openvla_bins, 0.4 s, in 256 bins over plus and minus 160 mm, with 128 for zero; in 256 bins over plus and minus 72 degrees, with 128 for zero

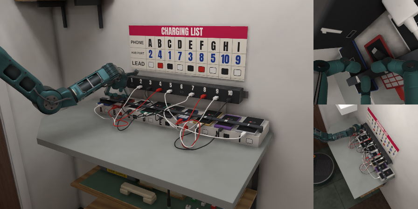R -176 -47 1383, 2 59 80, -14 80 -59, 23, tips 0 -19 136, 17 10 137, -17 10 136. Base. Camera 491, -3 -94 -33

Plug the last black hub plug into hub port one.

138 129 127 129 129 129 40 128 128 128 128 128 128 128 128 128 128 128 128
